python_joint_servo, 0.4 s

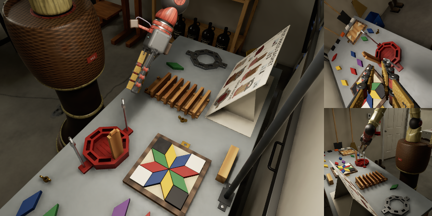R joints -3 18 43 83 -53 57 2, 576 -155 235, -6 -68 -73, -65 58 -48, 19. Torso joints 355. Base. Camera 908 -548 719, -33 57 -75, 84 53 3
arm.servo_j([-0.058, 0.308, 0.754, 1.456, -0.927, 1.002, 0.042])
arm.gripper.move(0.019)
torso.move(0.355)
base.move(0.000, 0.000, 0.000)

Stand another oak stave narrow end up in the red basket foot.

arm.servo_j([-0.266, 0.299, 0.844, 1.383, -0.836, 1.108, 0.823])
